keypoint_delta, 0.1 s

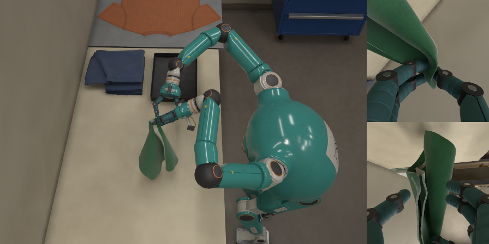R -79 1426 1049, -20 47 -86, 98 2 -21, 51, tips 0 -34 146, 12 34 146, -12 34 147. L -100 1284 920, -87 48 -11, -31 -71 -63, 1, tips 0 11 147, 12 -7 147, -12 -7 147. Base. Camera 1651, 0 81 58, 100 0 0

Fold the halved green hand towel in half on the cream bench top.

R515503488482492511456495500t500509498i500493499m500493499 L500499500502504502499498497t500482491i500512495m500512495
